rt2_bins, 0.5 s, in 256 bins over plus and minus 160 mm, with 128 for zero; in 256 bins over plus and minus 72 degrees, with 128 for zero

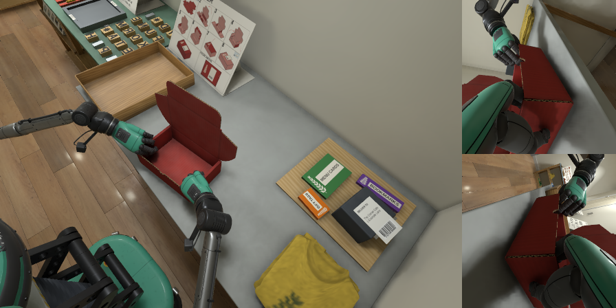R 516 -99 39, 54 23 -81, -17 97 16, 4, tips 13 34 123, 23 53 125, 7 53 126, -10 43 56, -22 42 51. L 492 118 41, 56 -14 -82, 1 99 -16, 4, tips 14 -32 124, 23 -52 125, 9 -51 126, -10 -44 56, -22 -42 51. Base. Camera 341 -359 734, 40 34 -85, 69 -72 4

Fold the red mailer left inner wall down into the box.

0 128 128 128 128 128 128 255 128 129 127 128 128 127 128 128 127 128 128 128 128 128 128 128 128 128 128 128 128 255 128 126 127 128 129 127 127 130 125 128 128 128 128 128 128 201 83 147
